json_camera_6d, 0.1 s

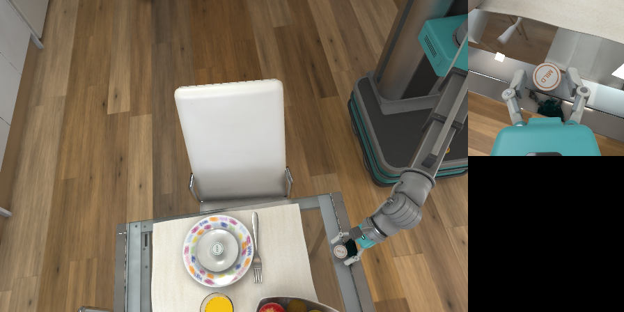R 289 258 947, -62 63 46, -43 -77 47, 50. Camera 1006, -9 -47 -88
{"arm": {"position": [0.289, 0.258, 0.947], "rotation": [-0.653, -0.089, -0.752, -0.433, -0.771, 0.467], "gripper": 0.050}}

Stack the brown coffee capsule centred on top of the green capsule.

{"arm": {"position": [0.289, 0.257, 0.947], "rotation": [-0.653, -0.089, -0.753, -0.433, -0.771, 0.467], "gripper": 0.034}}
